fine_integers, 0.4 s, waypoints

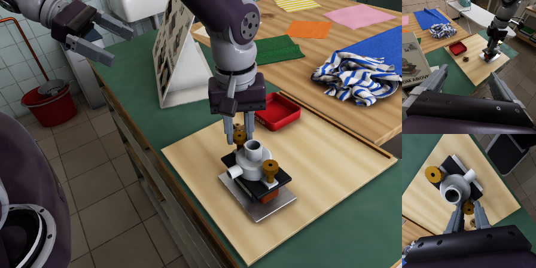R 462 -180 1007, 0 0 -100, -74 67 0, 26. L 389 103 1147, 54 -63 -56, -80 -60 -8, 94. Base. Camera 166 -499 1393, 42 64 -65, 76 -63 -14
46201,-17985,100671,12768,-28655,-32,2597,38917,10300,114714,22092,-11656,12365,9400,0,0,0

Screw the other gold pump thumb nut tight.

46223,-18005,100591,-1197,-31322,-52,36,38917,10307,114712,22095,-11664,12369,9400,12,-1,0
